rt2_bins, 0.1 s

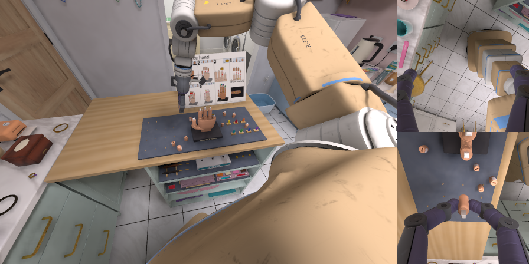R 472 -286 188, 8 12 -99, -86 51 -1, 9, tips 0 -12 146, 0 13 146. L 305 299 336, 0 0 -100, 0 -100 0, 126, tips 0 75 146, 0 -74 147. Base. Head -40 48. Camera 80 -51 537, 51 -43 -74, -65 -76 0

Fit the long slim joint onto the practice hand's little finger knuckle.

0 119 114 136 128 128 128 255 128 128 128 128 128 128 128 128 128 128 128 128 0 128 128 128 128 128 128 128 128 128 128 128
